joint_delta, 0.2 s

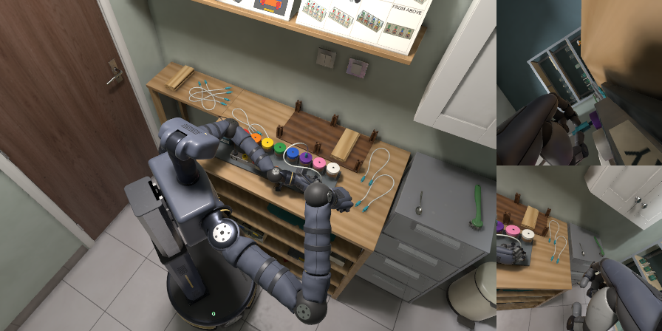R joints 103 74 -57 121 90 -102 45, 418 -324 1227, 0 0 -100, 100 0 0, 15, tips 17 26 107, 17 68 108, 6 44 74, -10 40 66, -22 39 60. L joints 64 18 -95 96 -28 -38 13, 599 -113 951, 98 -10 -16, 10 99 -1, 2, tips 17 -34 106, 18 -57 108, 6 -45 62, -10 -43 55, -22 -42 50. Torso joints 697. Base. Camera -63 -646 2204, 27 51 -81, 86 -50 -3

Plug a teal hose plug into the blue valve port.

R499499499498499501499500t500500500i500500500m500500500r500500500l500500499 L490500502489487509506498t503486493i503514490m500501501r500500500l500500500
